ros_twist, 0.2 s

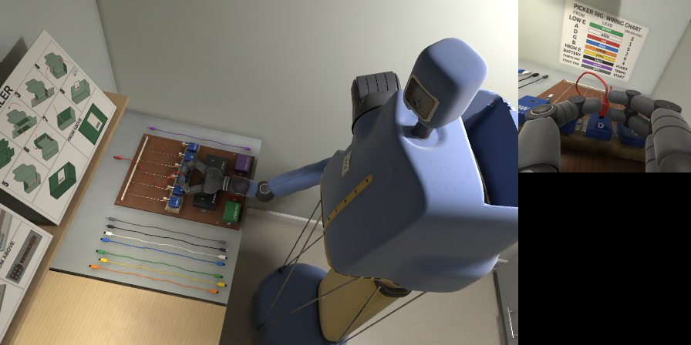R 660 -340 85, 98 -18 -6, -16 -96 23, 6, tips 0 -15 158, 15 13 160, -15 14 160. Base. Camera 493 590 1557, -9 -55 -83, -99 -2 12

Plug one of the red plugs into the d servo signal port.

twist: {linear: {x: 0.001, y: -0.001, z: -0.010}, angular: {x: 0.00, y: 0.00, z: 0.00}}
gripper: {position: 0.000}
thumb: {thumb_x: 0.000, thumb_y: 0.000, thumb_z: 0.000}
index: {index_x: 0.000, index_y: 0.000, index_z: 0.000}
middle: {middle_x: 0.000, middle_y: 0.000, middle_z: 0.000}
cmd_vel: {linear: {x: 0.000, y: 0.000}, angular: {z: 0.00}}
